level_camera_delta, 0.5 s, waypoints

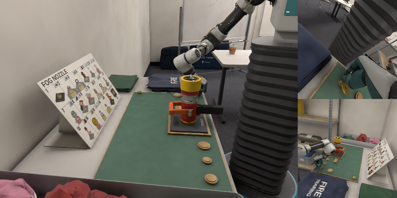R 273 461 1056, 1 100 0, 100 -1 0, 0, tips 16 39 123, 16 54 126, 6 43 74, -10 40 66, -21 39 59. Base. Camera 490, -1 42 91, 100 2 0

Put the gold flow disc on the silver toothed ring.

R481491493500500500500t499501500i500497500m500500500r500500500l500500501 B500500500
